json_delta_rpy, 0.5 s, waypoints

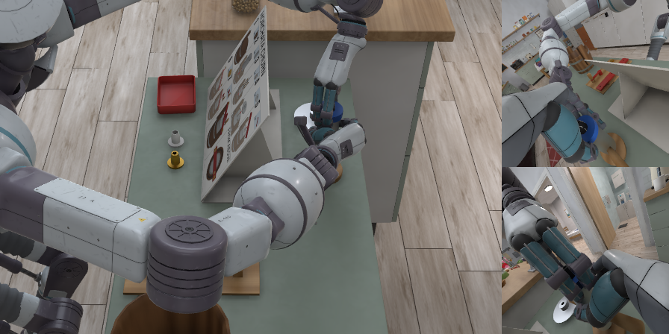R 800 81 898, -17 86 -49, 98 20 1, 41, tips 24 26 153, 30 87 154, 6 88 154. L 794 87 957, 2 -2 -100, 42 91 -1, 64, tips 22 -16 153, 30 -100 155, 6 -100 154. Base. Camera 535 -1175 2013, 5 72 -70, 100 -7 0

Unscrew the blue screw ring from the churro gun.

{"right": {"position": {"x": -0.5, "y": 0.1, "z": -8.9}, "rotation": {"roll": -0.3, "pitch": 0.8, "yaw": 0.1}, "grip": 0.22, "thumb": {"thumb_x": 3.5, "thumb_y": 50.0, "thumb_z": -20.0}, "index": {"index_x": -0.6, "index_y": -32.8, "index_z": -11.9}, "middle": {"middle_x": 0.4, "middle_y": -18.2, "middle_z": -5.9}}, "left": {"position": {"x": 1.8, "y": 1.3, "z": -2.4}, "rotation": {"roll": 0.5, "pitch": 0.4, "yaw": -46.8}, "thumb": {"thumb_x": -0.2, "thumb_y": 0.2, "thumb_z": 0.0}, "middle": {"middle_x": 0.1, "middle_y": -0.8, "middle_z": 0.0}}, "base": {"forward": 0.1, "left": 0.2, "turn_left": 0.0}}
